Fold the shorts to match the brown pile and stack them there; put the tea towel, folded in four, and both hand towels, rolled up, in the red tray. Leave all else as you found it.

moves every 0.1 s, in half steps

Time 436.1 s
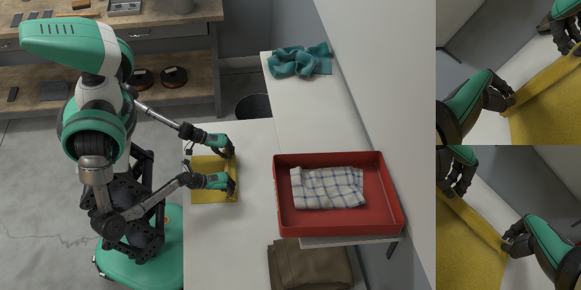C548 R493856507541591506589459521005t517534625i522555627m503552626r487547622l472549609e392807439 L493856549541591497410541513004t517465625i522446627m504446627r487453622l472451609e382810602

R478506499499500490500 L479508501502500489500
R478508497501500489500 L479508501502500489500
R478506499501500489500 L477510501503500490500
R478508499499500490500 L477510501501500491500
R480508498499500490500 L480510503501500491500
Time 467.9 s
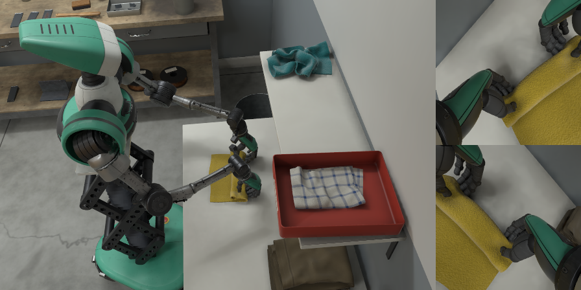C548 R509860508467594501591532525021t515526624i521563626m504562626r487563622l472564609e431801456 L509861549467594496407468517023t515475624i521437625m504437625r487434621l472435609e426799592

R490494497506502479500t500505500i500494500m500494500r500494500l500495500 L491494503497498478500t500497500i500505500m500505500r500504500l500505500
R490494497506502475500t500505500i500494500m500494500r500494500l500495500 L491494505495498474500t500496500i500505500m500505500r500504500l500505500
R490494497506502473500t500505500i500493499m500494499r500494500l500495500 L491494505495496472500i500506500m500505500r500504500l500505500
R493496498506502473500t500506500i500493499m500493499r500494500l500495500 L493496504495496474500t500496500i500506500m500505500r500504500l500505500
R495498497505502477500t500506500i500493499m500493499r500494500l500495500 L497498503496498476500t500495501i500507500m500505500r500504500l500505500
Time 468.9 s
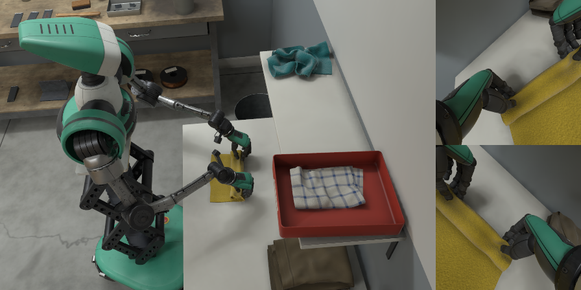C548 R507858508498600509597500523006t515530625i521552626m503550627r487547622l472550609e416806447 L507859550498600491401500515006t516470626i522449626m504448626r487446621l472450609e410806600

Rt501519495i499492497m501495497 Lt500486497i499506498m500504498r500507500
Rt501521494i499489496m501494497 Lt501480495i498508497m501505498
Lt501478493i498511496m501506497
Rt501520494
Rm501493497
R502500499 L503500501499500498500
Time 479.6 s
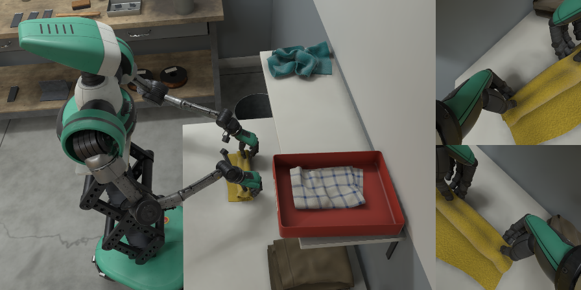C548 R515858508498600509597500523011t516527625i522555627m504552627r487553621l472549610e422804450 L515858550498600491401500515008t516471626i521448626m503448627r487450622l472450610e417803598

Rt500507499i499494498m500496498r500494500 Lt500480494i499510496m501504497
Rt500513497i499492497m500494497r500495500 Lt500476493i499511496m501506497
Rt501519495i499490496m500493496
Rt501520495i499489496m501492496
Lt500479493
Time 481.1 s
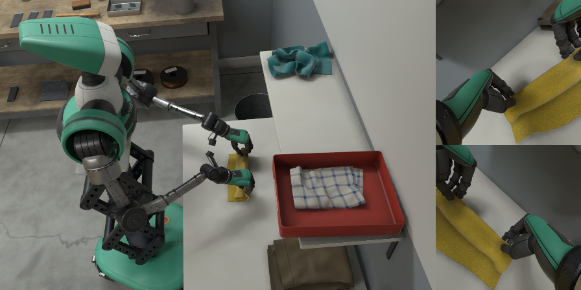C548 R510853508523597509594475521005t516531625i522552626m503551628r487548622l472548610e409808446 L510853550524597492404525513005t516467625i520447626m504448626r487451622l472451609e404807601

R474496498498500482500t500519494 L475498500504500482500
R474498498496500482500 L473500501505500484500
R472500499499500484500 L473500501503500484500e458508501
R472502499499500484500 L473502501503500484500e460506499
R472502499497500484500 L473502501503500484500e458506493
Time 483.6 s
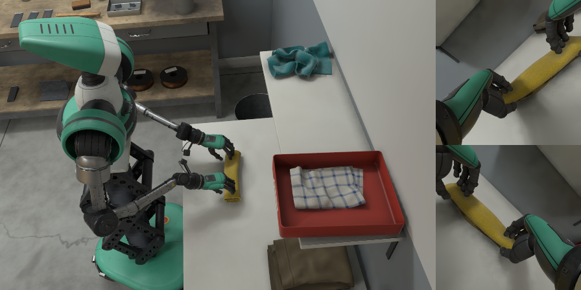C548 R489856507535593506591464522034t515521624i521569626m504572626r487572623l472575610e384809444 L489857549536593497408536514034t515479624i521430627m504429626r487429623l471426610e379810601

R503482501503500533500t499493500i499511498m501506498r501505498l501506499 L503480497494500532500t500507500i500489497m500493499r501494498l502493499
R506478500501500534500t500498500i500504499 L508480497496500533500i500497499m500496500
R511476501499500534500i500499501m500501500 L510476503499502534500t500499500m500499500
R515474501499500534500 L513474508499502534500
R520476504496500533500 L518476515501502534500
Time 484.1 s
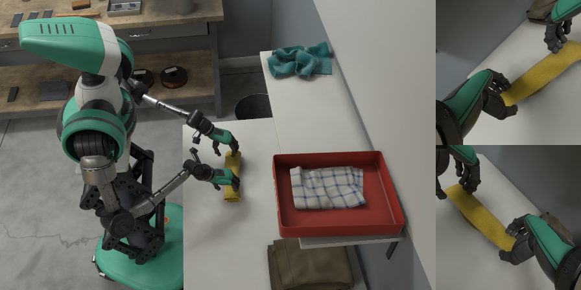C548 R490852507508599506597491522043t515517624i521576625m504576625r487576622l473578610e399807441 L490852549509599495402510514043t515482624i521424625m504424625r488424621l473422610e393808606

R520478504493498530500 L520478521502502531500
R516482503494500521500 L511480526503500520500
R510486505496502512500 L501482529503496508500
R509488508495506510500e533498516 L494478544504494501500
R513488513493508511500 L494474557504494499500
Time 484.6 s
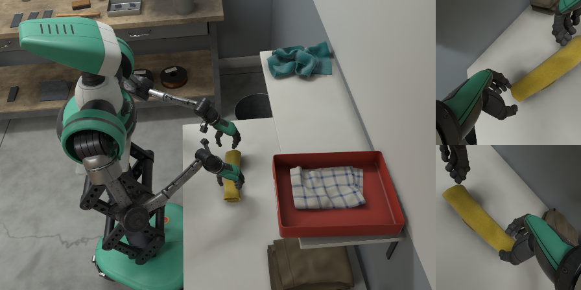C548 R493847508489599500597511520043t515518624i521576626m504576625r487576622l473578610e411807446 L491846559494600498401494512043t515482624i521424625m504424625r488424621l473422610e400805609

R517490518491508511500 L496476563503494497500e483482544
R518496523489508512500 L498478564503492495500
R518500530489510510500 L501480565502492493500
R519502538488512508500 L501482565501492491500
R520502542488514508500e549488551 L500482568501490489500
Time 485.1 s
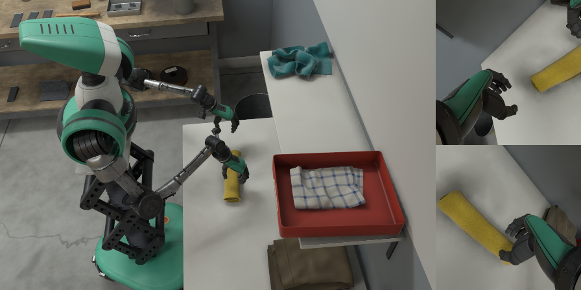C548 R498847516478597492597522509043t515518624i521576626m504576625r487576622l473578610e421806458 L491840576501600499400501505043t515482624i521424625m504424625r488424621l473422610e394801620

R524504545488514508500e556478547 L500482568501490489500
R528508545488514508500e553474556 L499484566502490487500
R528510545488514508500 L498484564501488485500
R523510537489512506500 L498488551500488487500
R516508528491508505500 L498490537501492491500
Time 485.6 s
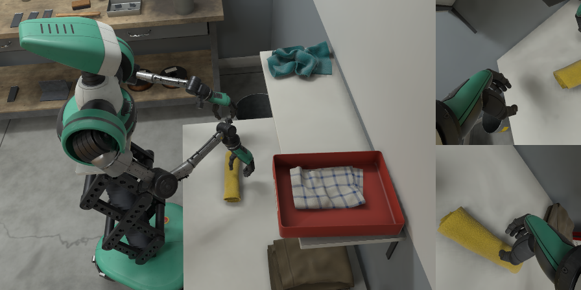C548 R504849527469594484595530495043t515518624i521576626m504576625r487576622l473578610e434800473 L491836592512599500401512495043t515482624i521424625m504424625r488424621l473422610e385796627

R509504514 L498494520
L500498506
hold
hold
hold
hold
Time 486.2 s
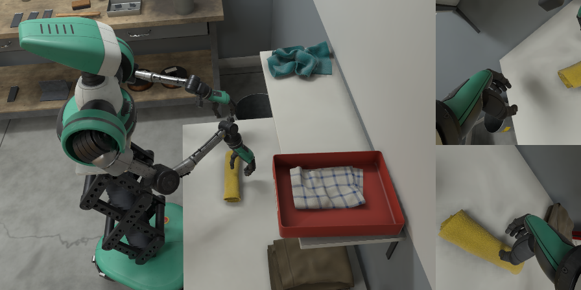C548 R504849528469594484595531494043t515518624i521576626m504576625r487576622l473578610e436798476 L491836594513599501401513494043t515482624i521424625m504424625r488424621l473422610e383795628

R498506501
R496514499500502500500
R493524498
R491530499500502500500
R494534500
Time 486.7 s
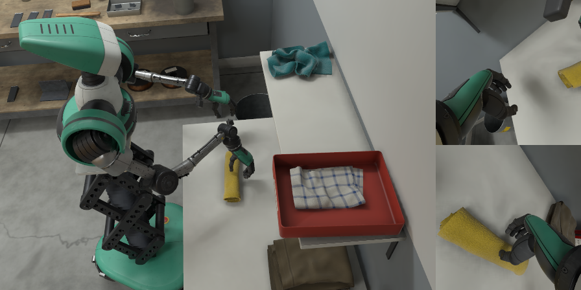C548 R503854528468593484595531492043t515518624i521576626m504576625r487576622l473578610e434799477 L491836594513599501401513494043t515482624i521424625m504424625r488424621l473422610e383795628

R496532501
R497526499
R498518501
R500510500
hold
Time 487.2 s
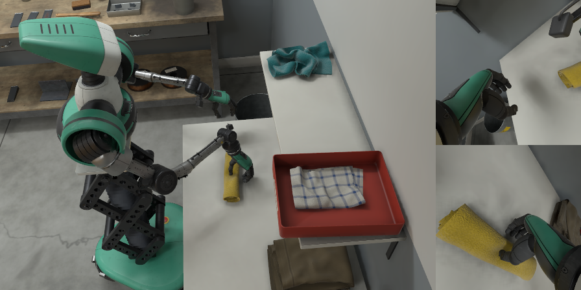C548 R503860528468593484595531492043t515518624i521576626m504576625r487576622l473578610e434800478 L491836594513599501401513494043t515482624i521424625m504424625r488424621l473422610e383795628

hold
hold
R496504499t500505501i500494500m500495500r500495500l500496500
R494504500501502502500
R494504500499502504500t500505500i500494500m500495500r500495500
R494502500500500506500t500505500i500494500m500495500r500495500l500496500
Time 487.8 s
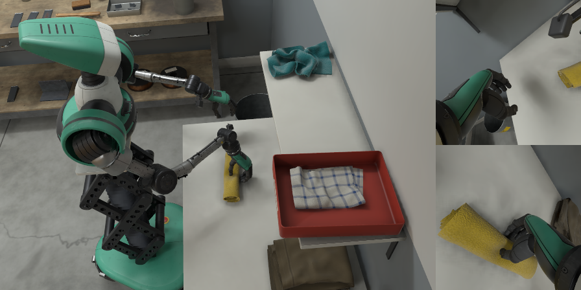C548 R502860528466593484594533492033t514522624i521569626m504571625r487571622l473574610e433800478 L491836594513599501401513494043t515482624i521424625m504424625r488424621l473422610e383795628

R493502498500500506500t501505500i500494500m500495500r500495500l500496500
R495502497t501504500i500494500m500495500r500495500l500496500
R494500500t501505500i500494500m500495500r500495500l500495500
R492500501501500496500t500505500i500493500m500495500r500495500l500495500
R491500499499498490500t500505500i500493500m500495500r500495500l500495500
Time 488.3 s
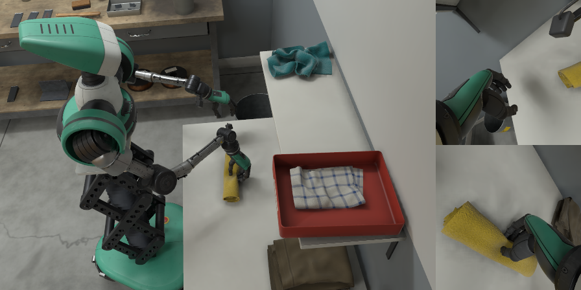C548 R500860528466593485594533492021t514526625i521561626m504563626r487563622l473567610e433800478 L491836594513599501401513494043t515482624i521424625m504424625r488424621l473422610e383795628

R491498499499498484500t501506500i500492499m500494500r500494500l500494500
R490496501499496479500t501502500i500491499m500494500r500494500l500494500
R487498500500496475500i500491499m500494499r500494500l500494500
R488498502500496475500t500502499i500491499m500493499r500494500l500494500
R492498501499496477500i500491498m500493499r500494499l500494500
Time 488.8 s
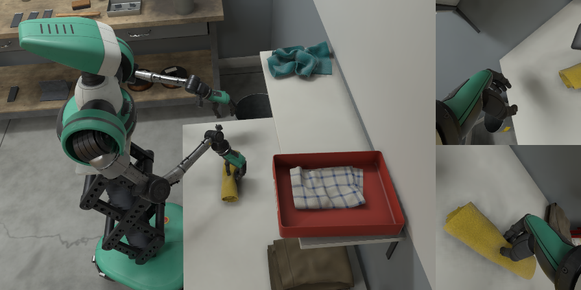C548 R499858529486598484599513495016t515524625i521555627m504556626r487555622l472558610e427804472 L491836594513599501401513494043t515482624i521424625m504424625r488424621l473422610e383795628

R494498500497496480500i500496499r500493499l500494500
R496500499499496484500m500493499r500494499l500494500 L500500500
Rm500493499r501494500l500494499
hold
Rt501514497i499491497m501497498
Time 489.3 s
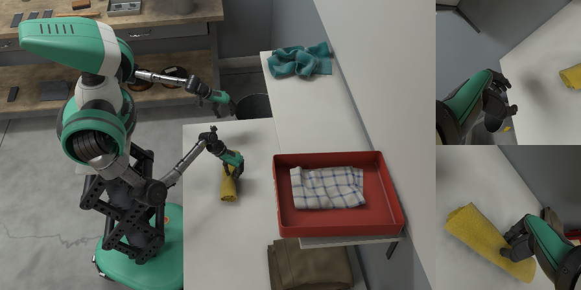C548 R499858529496598483600504497014t515523625i521553626m503551627r488548622l472550609e424806469 L491836594513599501401513494043t515482624i521424625m504424625r488424621l473422610e383795628

Rt502522495i499487495m501496497l500499500
Rt502529492i498484494m501494496
Rr500499499
hold
Rm501493497
Ri502485494
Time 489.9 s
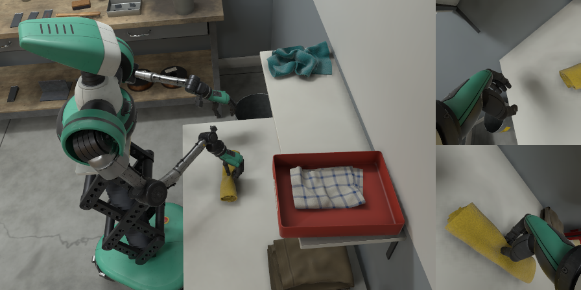C548 R499858529496598483600504497010t513525625i518551625m504550626r487548622l472549609e424806469 L491836594513599501401513494043t515482624i521424625m504424625r488424621l473422610e383795628

R499496498t504527492
R495488497
R490482497t503528492
R489476498m500493497e502500487
R484472497
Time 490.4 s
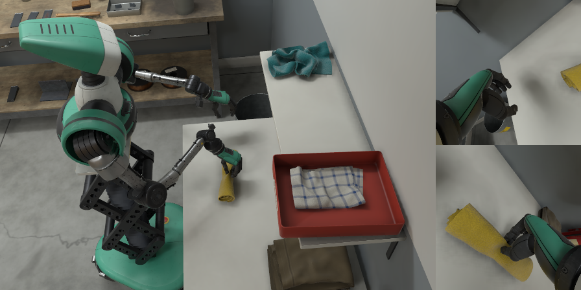C548 R496854528496598483600504497009t514526625i519550626m504550626r487548622l472549609e424806467 L491836594513599501401513494043t515482624i521424625m504424625r488424621l473422610e383795628

R482472496501498502500
R484472495499496504500m501492496
R487470494499496504500t503528491
R491468492499496504500
R495468491499496504500
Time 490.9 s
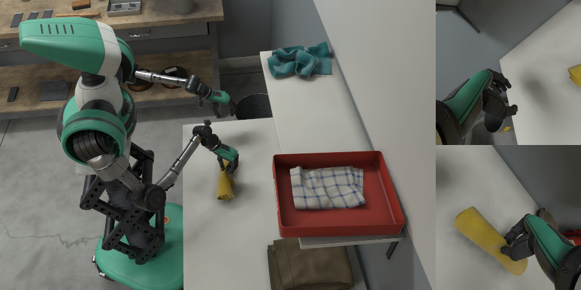C548 R493846526493598482600507500009t514526625i519550626m504550626r487548622l472549609e423806464 L491836594513599501401513494043t515482624i521424625m504424625r488424621l473422610e383795628

R497468491499494504500
R499468492501492504500
R499468492501492502500
R499470490500492500500
R501474491500492500500
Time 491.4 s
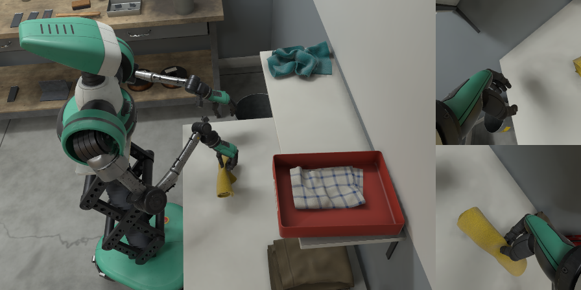C548 R492838524493598482599508507009t515526625i519550626m504549626r487548622l472549609e424805461 L491836594513599501401513494043t515482624i521424625m504424625r488424621l473422610e383795628

R500480494498494501500
R501488496
hold
hold
hold
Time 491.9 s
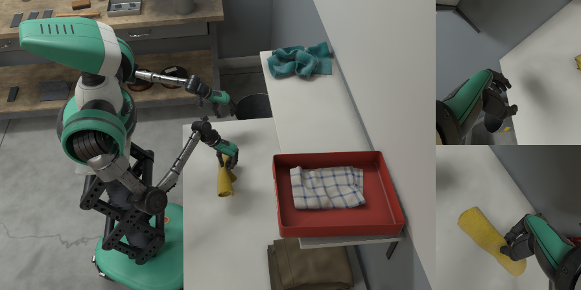C548 R492836523493598481599508509009t515526625i519550626m504549626r487548622l472549609e425805460 L491836594513599501401513494043t515482624i521424625m504424625r488424621l473422610e383795628

hold
hold
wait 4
R500498500 L500498500
R500490500e494494506 L500490500499500498500e496494495
R500474500e482484515 L500474500e494484487
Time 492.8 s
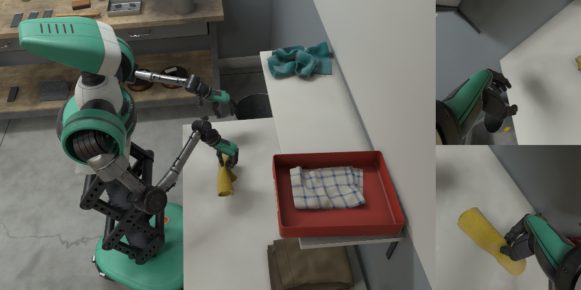C548 R493834523493598481599509509009t515526625i519550626m504549626r487548622l472549609e425805460 L491834594514599501401514494043t515482624i521424625m504424625r488424621l473422610e383795628

R499458503e477470520 L500458500e492474484
R498448501e478464522 L498450501e495468485
R500448500e481464519 L498450501e496466487
R500458500e484464514 L497458499e496466489
R500464500500500500500e485464511 L499462498e496466489
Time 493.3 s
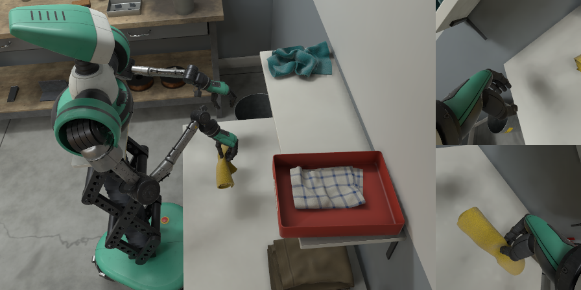C548 R493821523493598482599508509009t515526625i519550626m504549626r487548622l472549609e420796465 L491821594514599501401514494043t515482624i521424625m504424625r488424621l473422610e382787624

R498462501e484464514 L500462500e498466488
R500460500e482464517 L500462500e498466488
R498466501e482466517 L498468501e497468486
R497480499e480472515 L498478501e494476483
R500492500e484486514 L500492500e497490486
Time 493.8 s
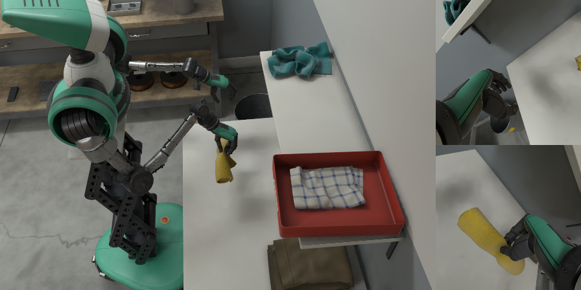C548 R492813523493598482599509509009t515526625i519550626m504549626r487548622l472549609e415787469 L491813594514599501401514494043t515482624i521424625m504424625r488424621l473422610e380778621

hold
hold
hold
hold
hold
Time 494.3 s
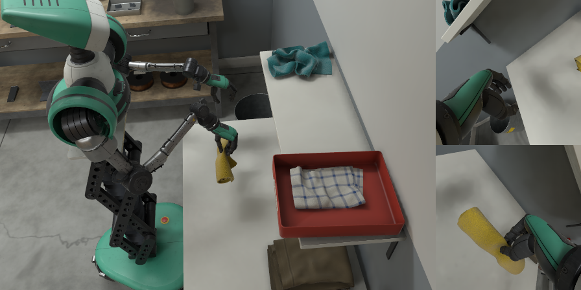C548 R492813523493598482599508509009t515526625i519550626m504549626r487548622l472549609e414787470 L491814594514599501401514494043t515482624i521424625m504424625r488424621l473422610e380778620

hold
B500499501
B499495504
B497489508
B495482513
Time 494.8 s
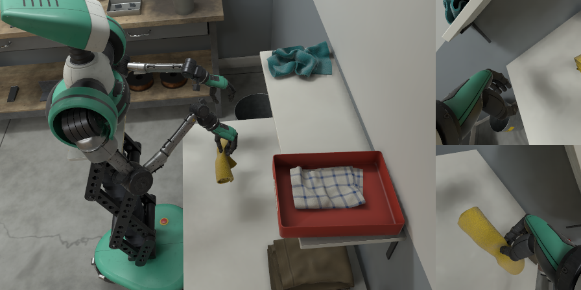C548 R492814523494598481599509511009t515526625i519550626m504549626r487548622l472549609e414787468 L490814593514599501401514493043t515482624i521424625m504424625r488424621l473422610e379778618

B493476518
B492470522
B491465526
B490460529
B490456532
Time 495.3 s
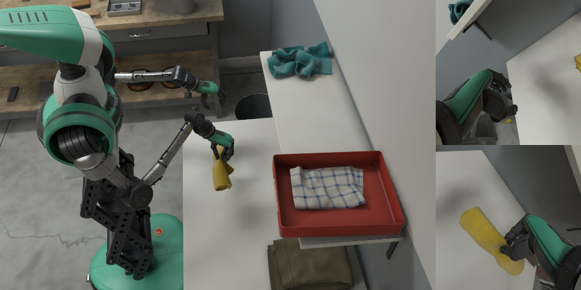C548 R488813514496598481598508520008t516526625i519551626m504549626r488548622l472549609e416786454 L479813583514599502402514484043t515482624i521424625m504424625r488424621l473422610e368778600

B489453535
B488451537
B487449538
B488447538
B488448538
